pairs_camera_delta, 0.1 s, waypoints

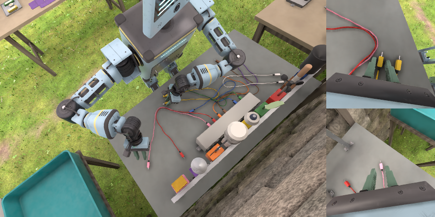R -109 244 834, 13 80 59, -99 5 14, 26. L 30 -43 1063, -35 45 82, -17 -89 42, 26. Base. Camera 972, -16 -40 -90

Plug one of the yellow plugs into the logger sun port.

R: position x=+0 y=+0 z=+0 rotation rx=+0.0 ry=-0.1 rz=-0.1 | L: position x=-2 y=+3 z=+6 rotation rx=-0.1 ry=+0.0 rz=-0.1 | base forward=+0 left=+0 turn_left=+0.0
